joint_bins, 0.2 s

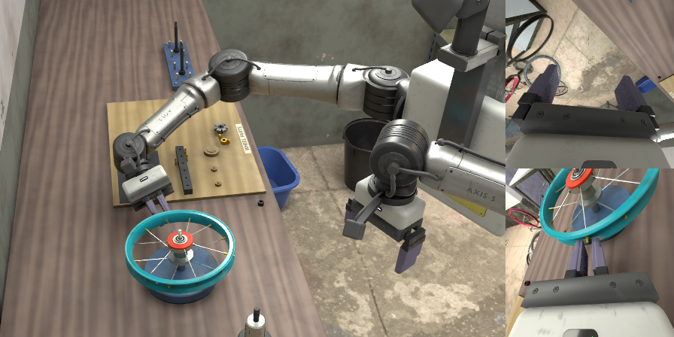R joints 86 59 -101 71 -15 67 -79, 593 -342 914, 11 92 -37, 93 -22 -29, 11. L joints 122 32 -98 94 118 -98 62, 500 135 1140, 0 0 -100, 0 -100 0, 94. Torso joints 221. Base. Camera 1157 561 1830, -54 -60 -60, -77 64 5

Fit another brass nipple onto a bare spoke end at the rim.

130 130 127 128 126 131 131 30 128 128 128 128 128 128 128 255 128 128 128 128
